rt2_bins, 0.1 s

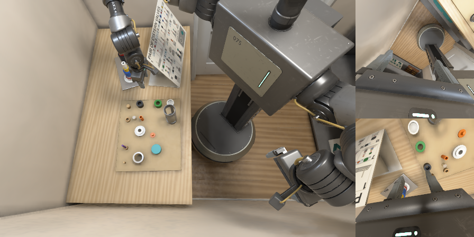R 390 -343 207, 0 0 -100, 75 66 0, 56. L 304 317 471, -11 0 -99, -23 -97 3, 110. Base. Camera 530 178 1045, -17 -29 -94, -79 62 -5

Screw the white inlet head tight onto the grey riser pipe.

0 122 142 120 127 127 158 126 128 128 128 128 128 128 0 128 128 128
